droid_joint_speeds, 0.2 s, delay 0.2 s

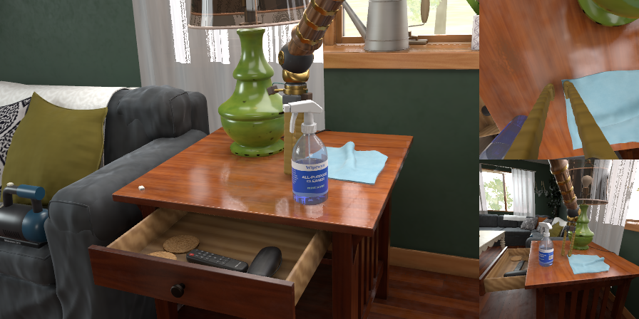R joints -46 54 77 5 51 -38, 714 752 656, -9 1 -100, 98 -17 -9, 26. Camera -645 274 1188, 85 41 -33, 41 -91 -7

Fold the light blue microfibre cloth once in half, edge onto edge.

[-0.05, -0.04, 0.10, -0.01, -0.05, -0.21, 0.81]
